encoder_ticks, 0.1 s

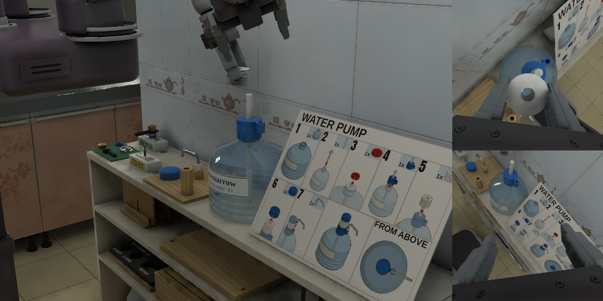R joints 58 -7 36 132 69 47 -5, 299 -280 452, 56 39 -73, 80 -48 36, 94. L joints -15 24 42 85 58 18 89, 486 10 335, 24 -34 -91, -80 -60 2, 52. Torso joints 933. Base. Camera -337 -1069 583, 56 77 -31, 81 -59 -1
2703,1969,2455,3548,2829,2583,1995,94,1872,2321,2526,3012,2707,2255,3056,52,933,0,0,2048

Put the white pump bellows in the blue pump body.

2703,1969,2455,3548,2829,2583,1995,94,1841,2352,2501,3003,2699,2244,3092,49,933,0,0,2048
